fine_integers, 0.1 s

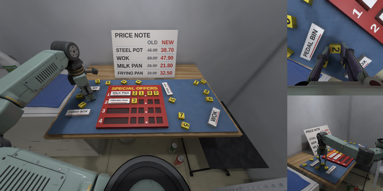R 627 335 39, 1 0 -100, -79 -61 0, 31. Base. Head 4 46. Camera 236 6 460, 69 5 -72, 8 -100 0
62684,33550,3862,28152,-13916,138,3109,0,0,0,756,8002

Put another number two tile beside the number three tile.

62698,33350,5962,28273,-13670,138,0,5,4,1,759,8001
